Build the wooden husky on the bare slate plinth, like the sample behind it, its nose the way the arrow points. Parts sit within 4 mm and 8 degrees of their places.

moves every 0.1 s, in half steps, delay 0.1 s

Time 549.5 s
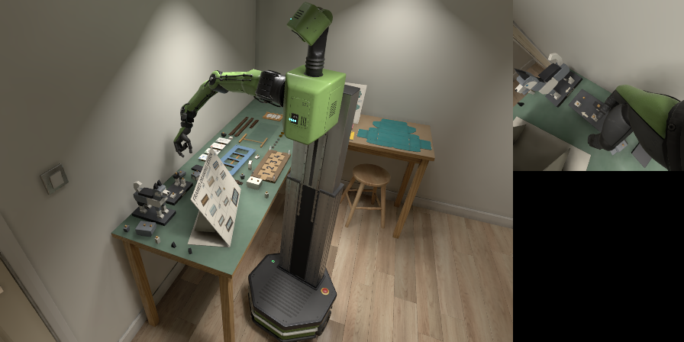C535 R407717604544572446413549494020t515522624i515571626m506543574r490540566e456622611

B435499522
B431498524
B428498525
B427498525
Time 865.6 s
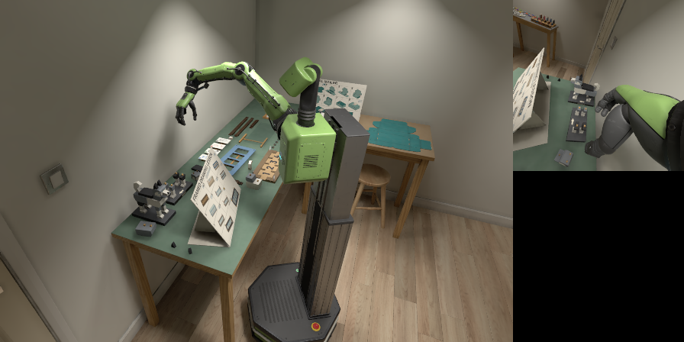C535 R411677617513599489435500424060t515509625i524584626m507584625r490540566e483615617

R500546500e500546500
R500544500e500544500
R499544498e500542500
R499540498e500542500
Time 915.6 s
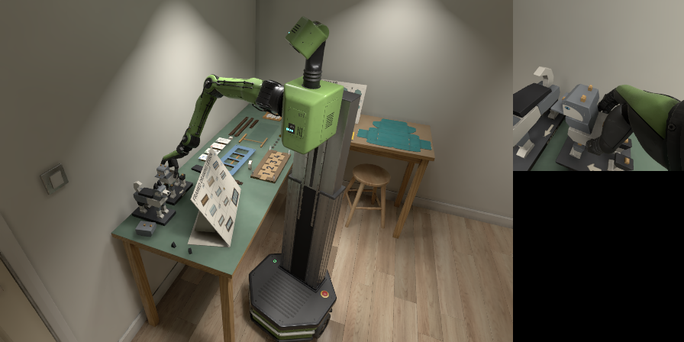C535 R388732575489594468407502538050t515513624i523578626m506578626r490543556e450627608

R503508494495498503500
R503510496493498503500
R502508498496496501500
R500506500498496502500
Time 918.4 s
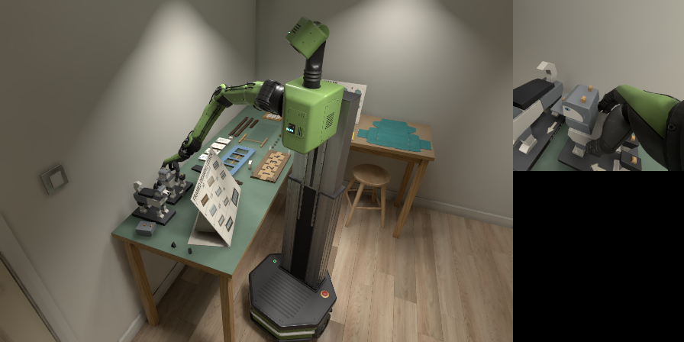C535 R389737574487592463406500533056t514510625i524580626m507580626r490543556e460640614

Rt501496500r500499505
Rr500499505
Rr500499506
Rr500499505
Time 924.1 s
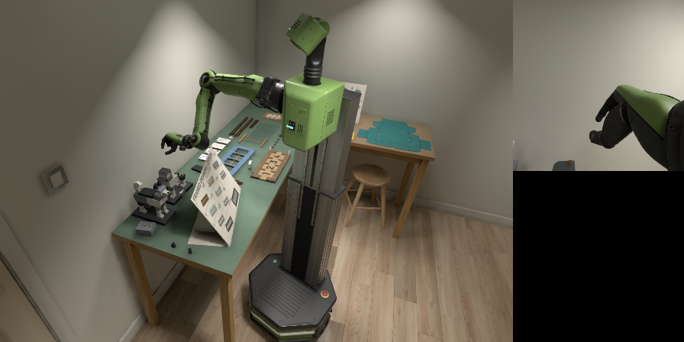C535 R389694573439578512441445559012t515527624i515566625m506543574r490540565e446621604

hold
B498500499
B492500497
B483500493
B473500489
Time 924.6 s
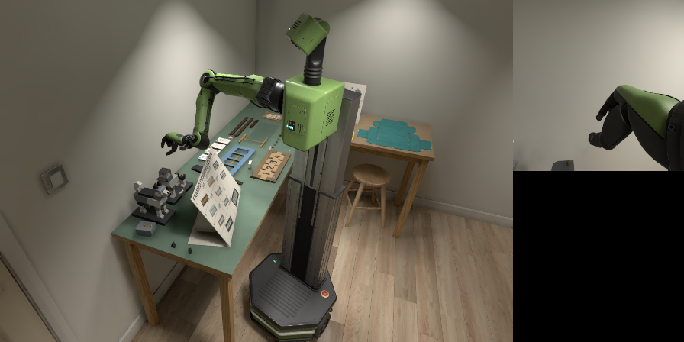C535 R389694574439578512442445559016t515525624i515568625m506543574r490540566e447621605

B464500486
B455501482
B448501479
R504500503 B442501477
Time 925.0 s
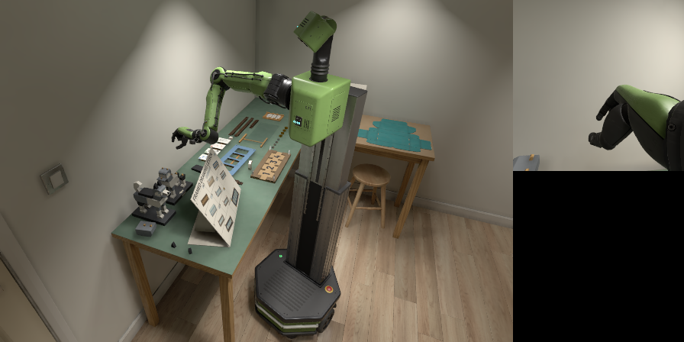C535 R403694596440578515445445562016t515525624i515568625m506543574r490540566e464621627

B437501477
B433502474
B430502472
B429502472
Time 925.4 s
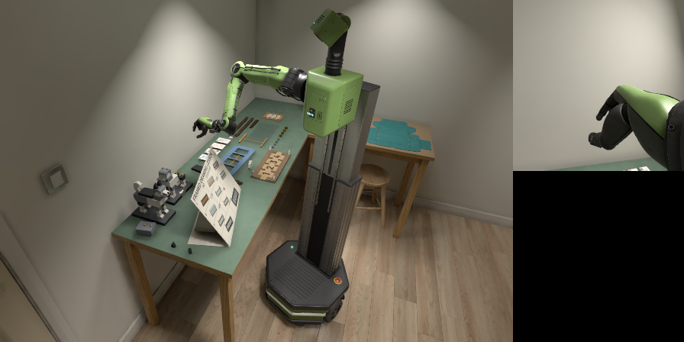C535 R426695628441578520449445566016t515525624i515568625m506543574r490540566e490621654

B430502473
B431502474
B434502475
B438501477
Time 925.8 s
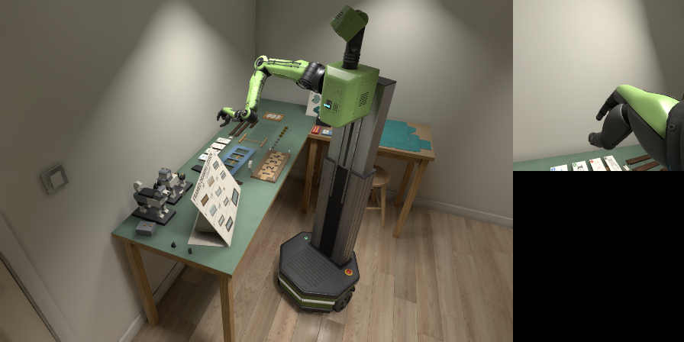C535 R450695657442578524454445570016t515525624i515568625m506543574r490540566e512621675

B445501479
B451501481
R496500496 B458501483
R496500496 B467501488
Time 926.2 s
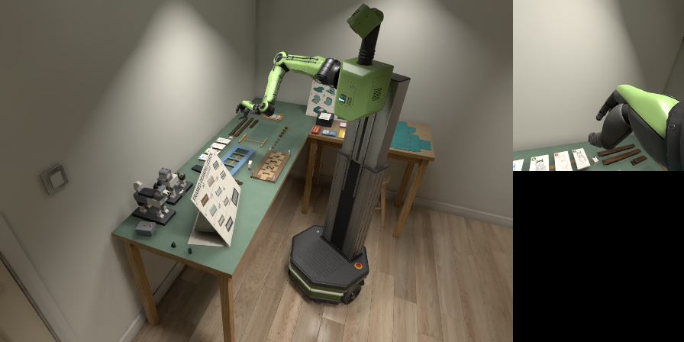C535 R474694682444578528459445573016t515525624i515568625m506543574r490540566e537621696

B477500491
B486500495
B496500496
B507500490
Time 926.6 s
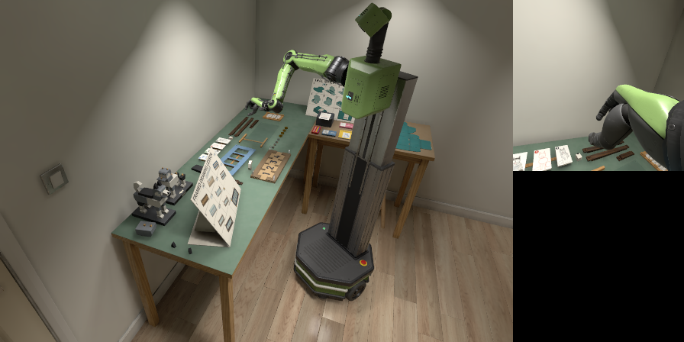C535 R486694693445578529461445574016t515525624i515568625m506543574r490540566e549621705

B519500477
R498502498 B531499462
R498502500 B541498449
B550497440
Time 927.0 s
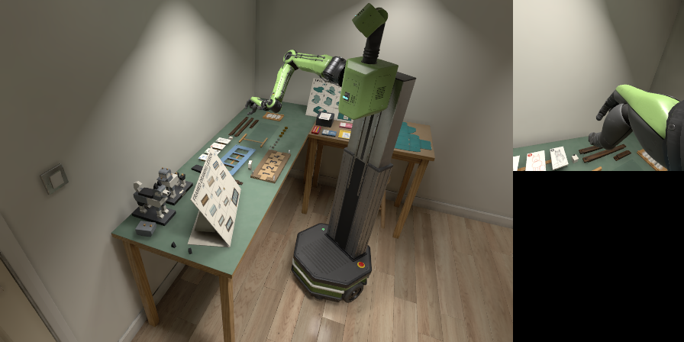C535 R484694697446578532465445576016t515525624i515568625m506543574r490540566e548621706

B557497433
R498502501 B562496428
B564495423
B565495422
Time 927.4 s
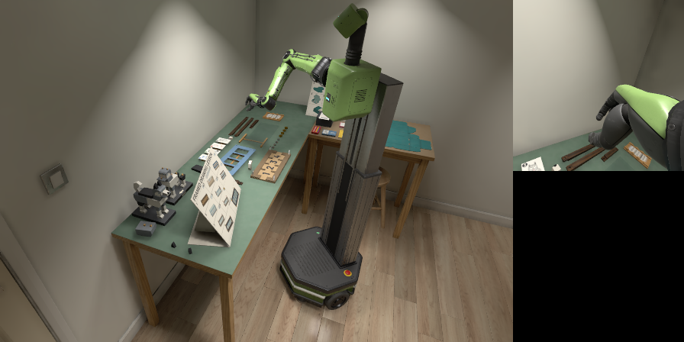C535 R483694713453578542480445581016t515525624i515568625m506543574r490540566e547621709

B563495426
B559496432
B553497439
B545497449
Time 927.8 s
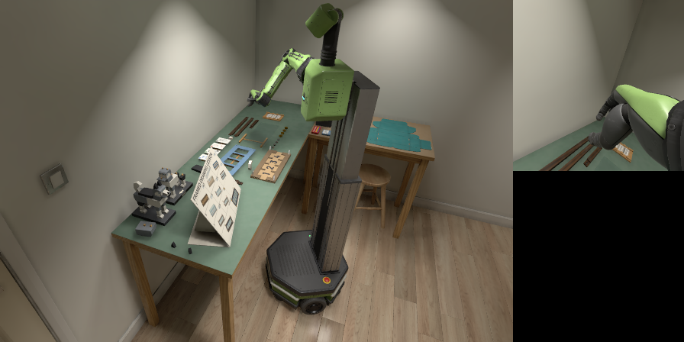C535 R486695733465578552501445583016t515525624i515568625m506543574r490540566e548621715

B535498458
R504498499 B524499472
R504496499 B512499487
R500496497
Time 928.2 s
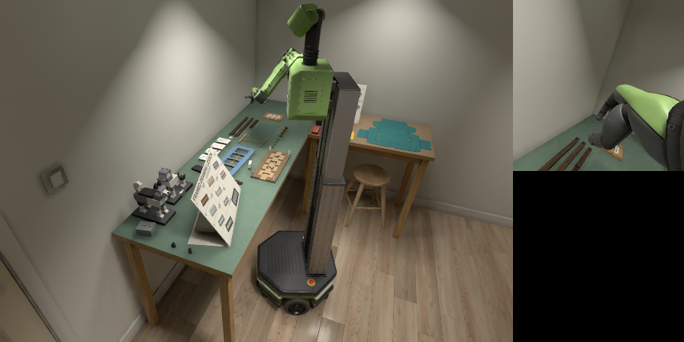C535 R489695742471578555509445583016t515525624i515568625m506543574r490540566e548621716

hold
R503498497
hold
hold
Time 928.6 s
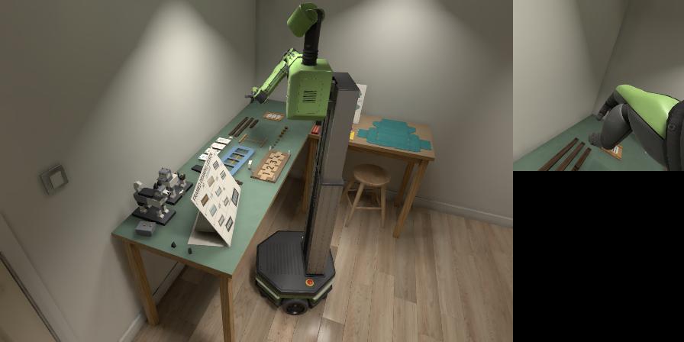C535 R489694742471578555510445583016t515525624i515568625m506543574r490540566e549621716

hold
hold
R500498503 B500500500
R500498524501508502500
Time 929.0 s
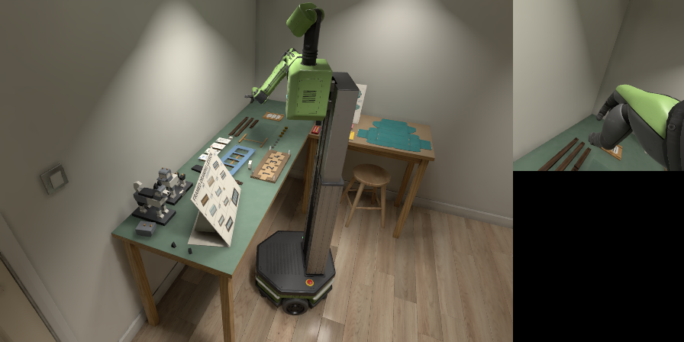C535 R489694742471578555510445583016t515525624i515568625m506543574r490540566e549621716

R497496551503516503500
R498502576500524503500
R501510589495530504500
R506528585490532504500
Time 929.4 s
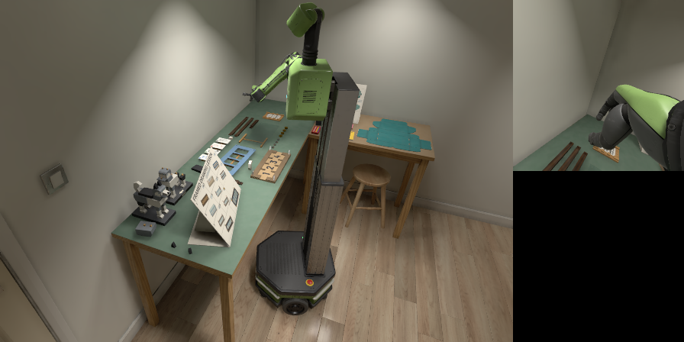C535 R489694754478578559522445581016t515525624i515568625m506543574r490540566e555633714

R504546568483528502500
R497564545476524500500
R486576523472520498500
R473582500469512498500
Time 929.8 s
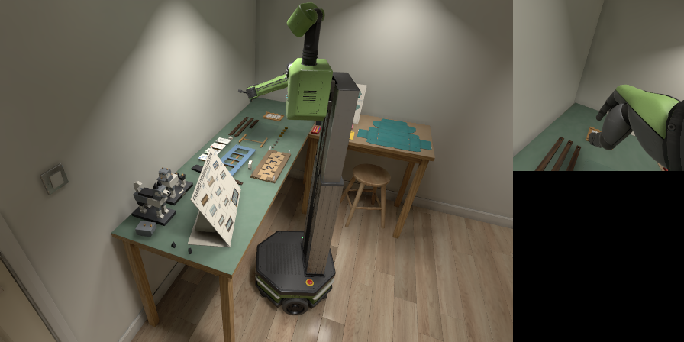C535 R489706767489586550538457582016t515525624i515568625m506543574r490540566e552654706

R461584483467506499500
R451580468469502501500
R445572458470498499500
R441562451473494500500
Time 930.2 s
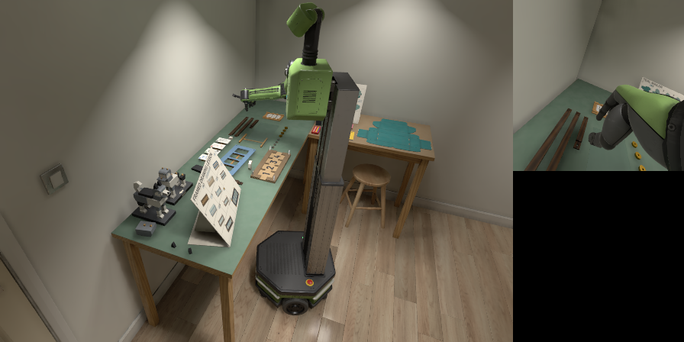C535 R482722763491594532542475587016t515525624i515568625m506543574r490540566e543664699

R437556446473492500500
R433550442474492501500
R430542439477490501500
R429536437477488501500
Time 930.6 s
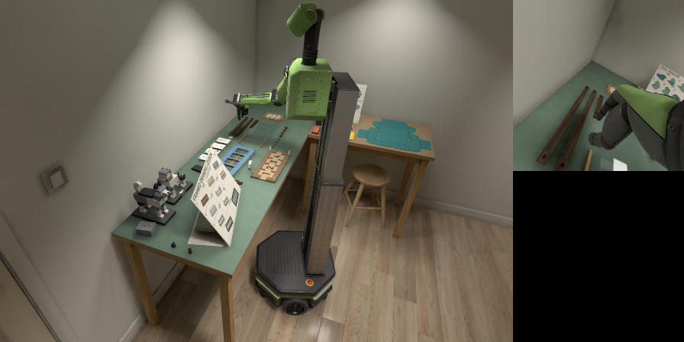C535 R467736749491599510537494593016t515525624i515568625m506543574r490540566e526672688

R432530437480488502500
R445520450486490502500
R464512465490492501500
R483506483
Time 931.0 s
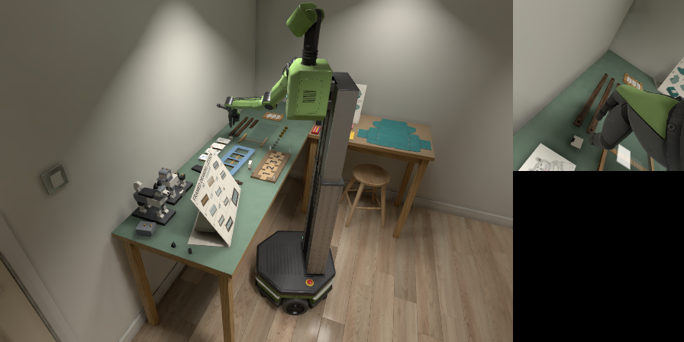C535 R455741738490599497530506595016t515525624i515568625m506543574r490540566e518673683

hold
hold
hold
R500504500
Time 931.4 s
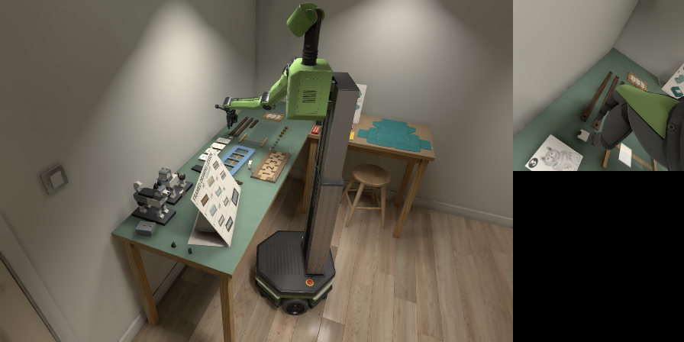C535 R453742736490599495528508596016t515525624i515568625m506543574r490540566e516673682

R500516500e500518500
R500534500e500536500
R500548500e499546498
R498550501e497544500
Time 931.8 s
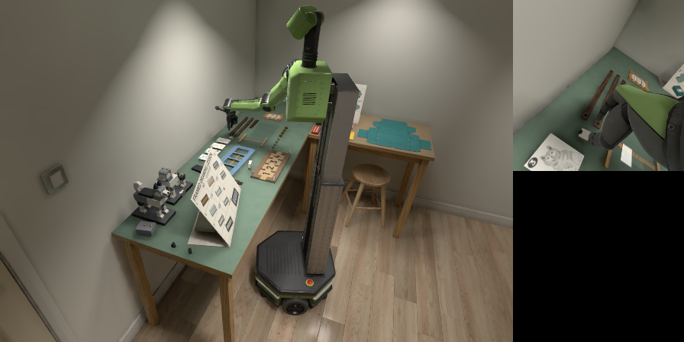C535 R453745736490599495528508596016t515525624i515568625m506543574r490540566e516677682

R497546500e499544498
R499534498e501540502
R499516498e501522502
hold
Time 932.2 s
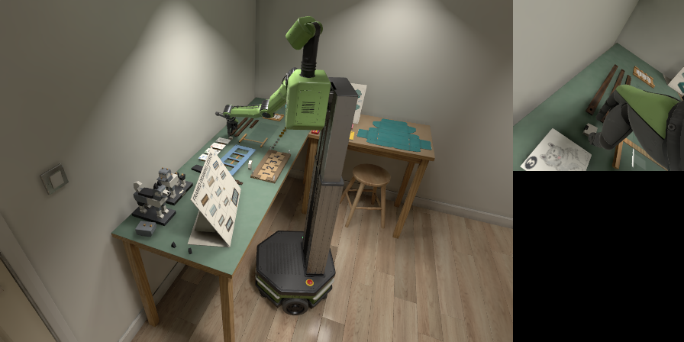C535 R453755736490599494528508596016t515525624i515568625m506543574r490540566e515686682

hold
hold
R502502499
hold
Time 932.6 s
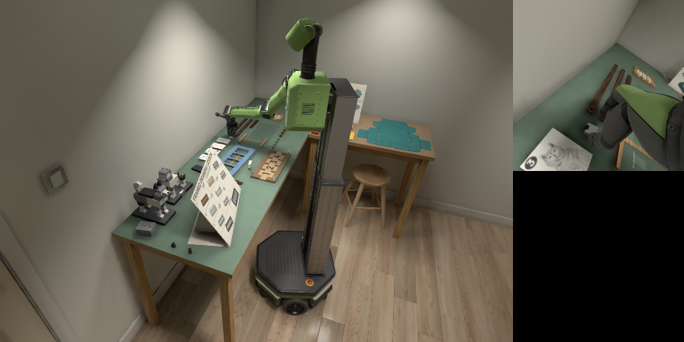C535 R453755736490599495528508596016t515525624i515568625m506543574r490540566e516687682

R501510502499500498500
R503520503496500498500
R504528502496500501500
R503532500498500504500
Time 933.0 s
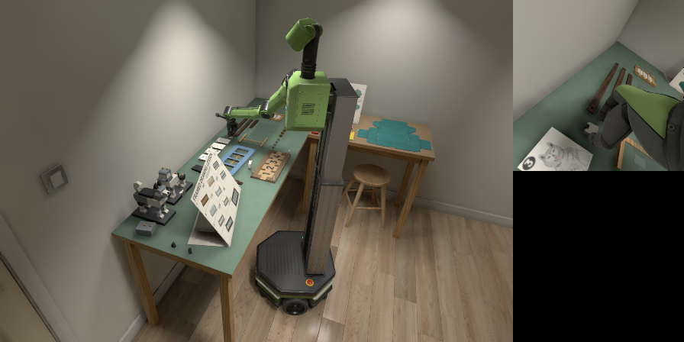C535 R453758736491599493528509596016t515525624i515568625m506543574r490540566e513686681

R503526500500500506500
R500516500
R500508500500500503500
R500502500
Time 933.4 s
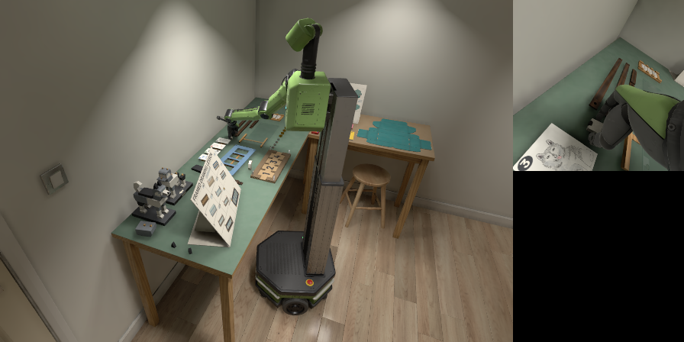C535 R453763736488599492528511595016t515525624i515568625m506543574r490540566e513687680

hold
hold
Rt500502500i500498500
Rt500505500i500495500
hold
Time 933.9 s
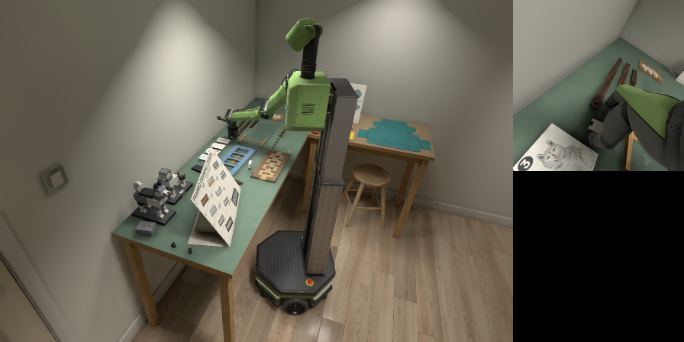C535 R453763736487599493528511595015t515525624i515568625m506543574r490540566e513687680

Ri500495500
Rt500501500i501495500
Rt500502500i501496499r500500499
Rt500507498i501492497m500500497r500500497
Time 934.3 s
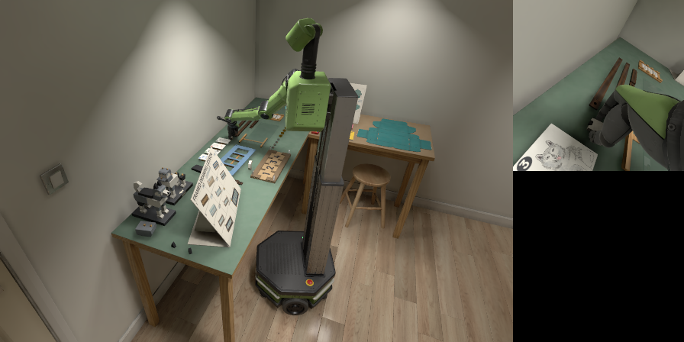C535 R454763736487599493528511595010t515529624i515564626m506543574r490540566e513687680

Rt501509498
Rt501510498i501492498m500500497r500500497
R499498498500498500500m500500497r500500497
R499494498499498498500m500500497
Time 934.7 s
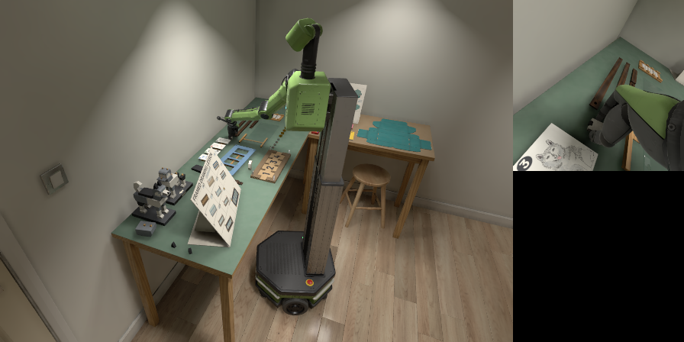C535 R453763736487599492528511595008t515529624i515562625m507544571r490540563e513687680

R498492501500500497500m500500497r500500497
R498490501
R500486500m500500497r500501497
R502480499502502499500
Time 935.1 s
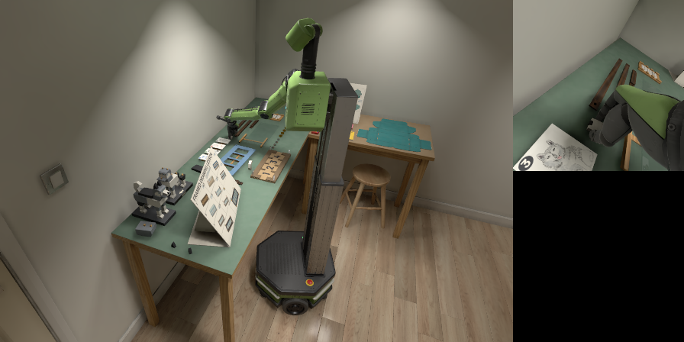C535 R453762736488599492527511596008t515530624i516563626m507544568r490540560e513687680

R500474500503502497500
R500470500503502497500m500500497r500501498
R500478500
hold
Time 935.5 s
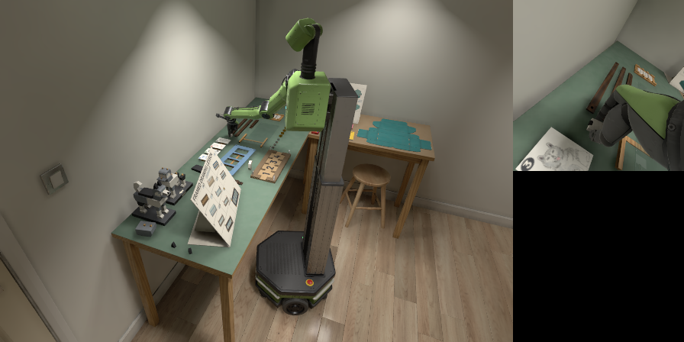C535 R453757736490599494529508595008t515530624i516563626m507544565r490542557e515687682

Rm500501499r500501499
hold
R499498498
R498478504503500500500
R498452513506500498500
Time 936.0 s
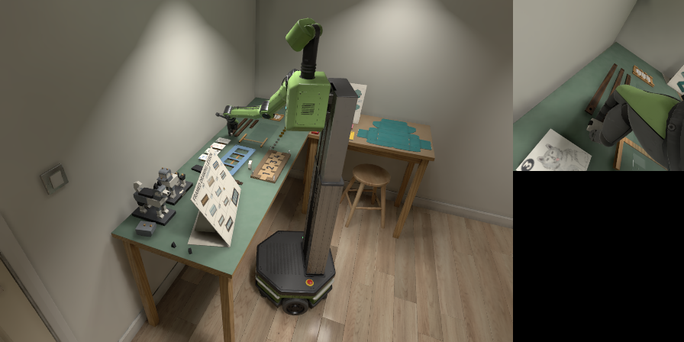C535 R453756736490599495529508595008t515530624i516563626m507545563r490543556e515687682

R499422517509500498500
R499402517511500498500
R503392513513498497500
R508390506514498495500
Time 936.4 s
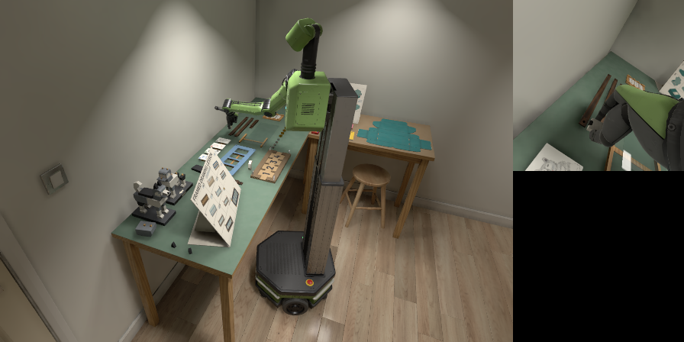C535 R453741740491600501529501596008t515530624i516563626m507545563r490543556e519685686

R511388498514498495500
R515390492513498494500
R521392484513498494500
R526396478514498495500
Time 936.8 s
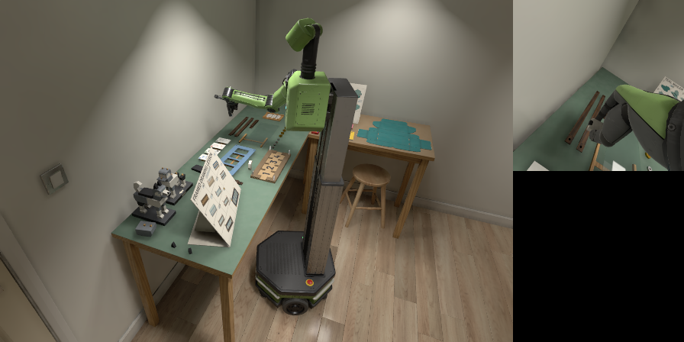C535 R455717740495599512527490596008t515530624i516563626m507545563r490543556e523680693

R523418477512498495500
R517444483507500496500
R511472491503500497500
R503490497
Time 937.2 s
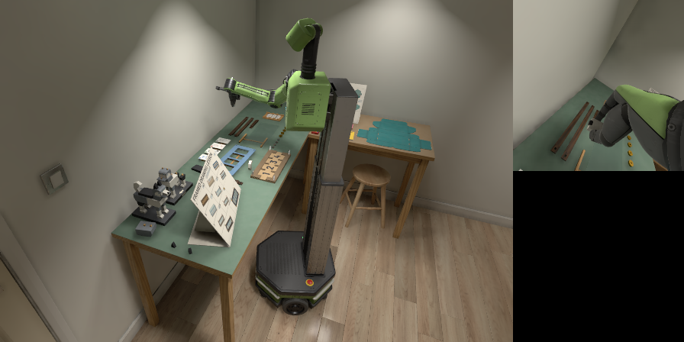C535 R460700736497598520526481595008t515530624i516563626m507545563r490543556e527676697

hold
R500500500
hold
B499500504
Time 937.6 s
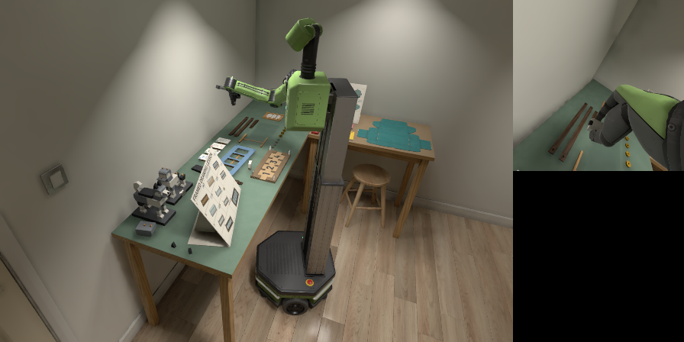C535 R460698736498598520526481595008t515530624i516563626m507545563r490543556e527676698

B498500512
B497500523
B495500533
R497500497 B493500542
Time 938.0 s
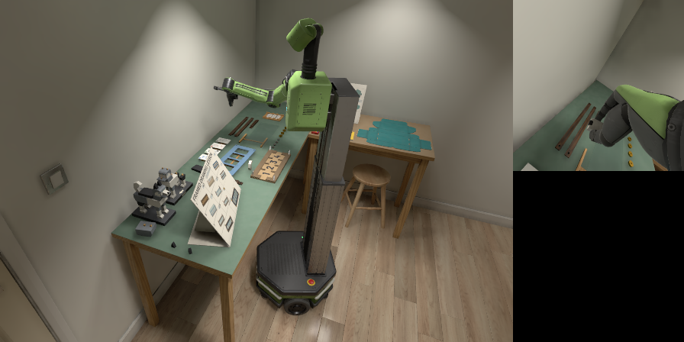C535 R455698731497598520521481596008t515530624i516563626m507545563r490543556e524676696

B491500551
R500498497 B490500559
B489499566
B489499572
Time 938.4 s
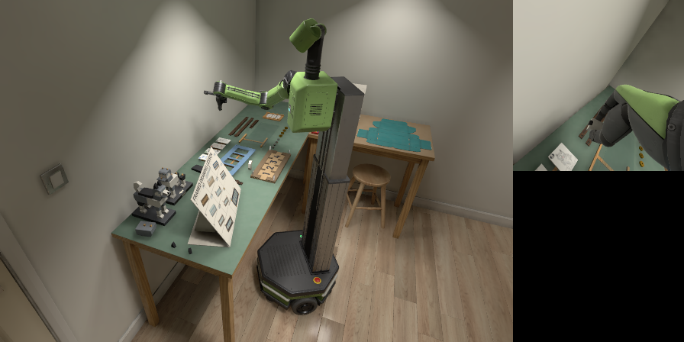C535 R438698712494598519506481598008t515530624i516563626m507545563r490543556e513676689

B488499575
R499500498 B487499578
B487499581
B487499582
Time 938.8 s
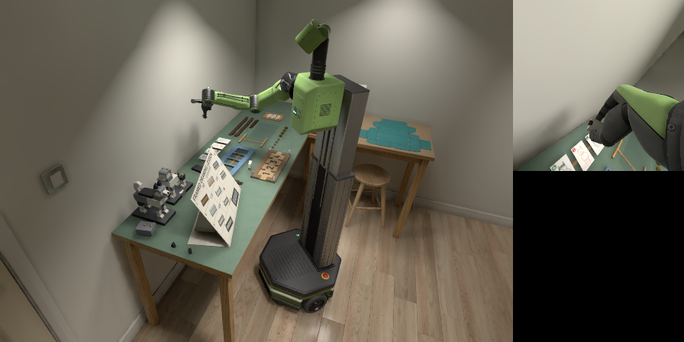C535 R419698680489598517484481597008t515530624i516563626m507545563r490543556e497676676

B487499582
B487499580
B487499577
B488499572
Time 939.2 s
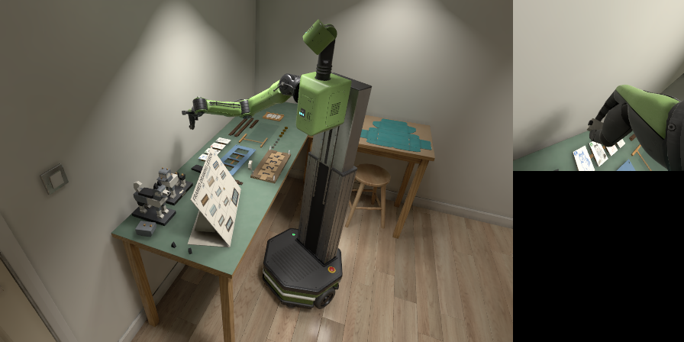C535 R407698643486598514461481590008t515530624i516563626m507545563r490543556e484676657

B489499567
B490499560
B492499552
R500500500 B493499544
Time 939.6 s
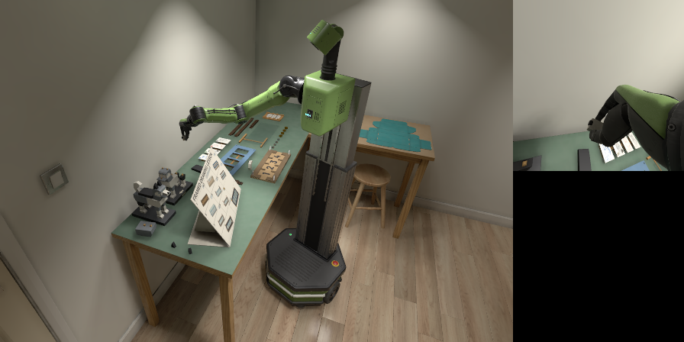C535 R404698612483598511445481581008t515530624i516563626m507545563r490543556e477676640

B494499535
B496500525
R500500502 B498500514
hold
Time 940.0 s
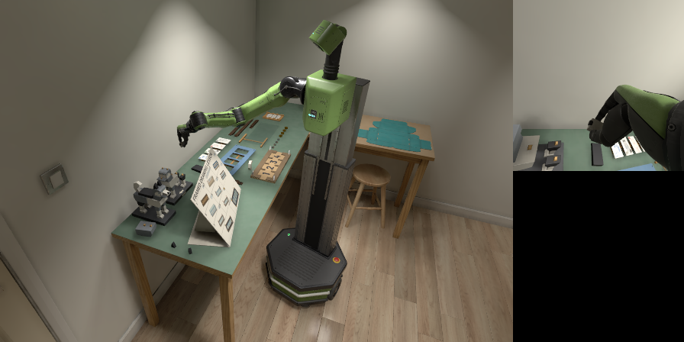C535 R405698596482598510437481575008t515530624i516563626m507545563r490543556e474676629

R498500501
hold
hold
Rt502508498
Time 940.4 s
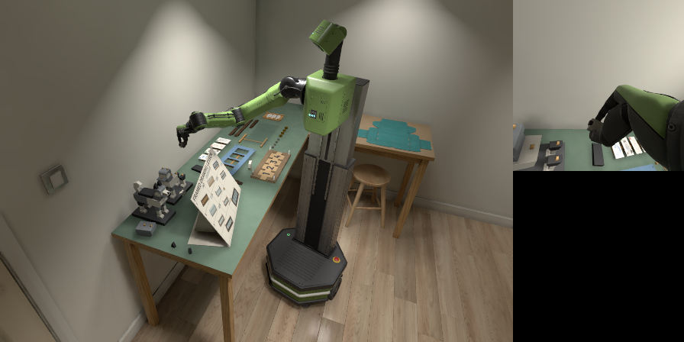C535 R404698597482598510437481575008t515530624i516563626m507545563r490543556e474676629

hold
hold
R481506485497494495500
R459512465493488488500
